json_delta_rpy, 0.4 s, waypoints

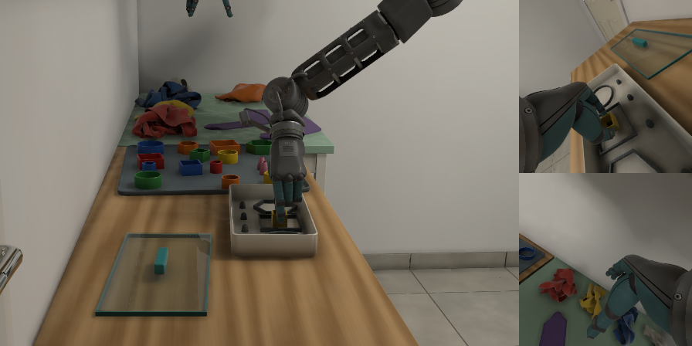R 432 -299 349, 1 1 -100, 100 0 1, 96, tips 15 -12 123, 21 106 124, 4 106 125, -13 107 122. L 333 619 30, -1 0 -100, -5 -100 0, 13, tips 15 -27 124, 15 -65 125, 7 -45 63, -10 -43 55. Base. Camera 508 1805 447, -11 -96 -27, -99 11 2

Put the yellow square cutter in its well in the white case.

{"right": {"rotation": {"roll": -0.4, "pitch": 0.3, "yaw": 0.0}}, "left": {"position": {"x": 0.0, "y": 0.0, "z": 3.0}, "rotation": {"roll": -0.3, "pitch": 0.3, "yaw": -0.5}, "grip": 0.34, "thumb": {"thumb_x": 0.0, "thumb_y": 18.5, "thumb_z": 0.0}, "index": {"index_x": 0.0, "index_y": -19.7, "index_z": 0.1}, "middle": {"middle_x": 0.0, "middle_y": 1.0, "middle_z": 5.0}, "ring": {"ring_x": 0.0, "ring_y": 2.0, "ring_z": 5.0}}, "base": {"forward": 0.0, "left": -0.2, "turn_left": 0.0}}
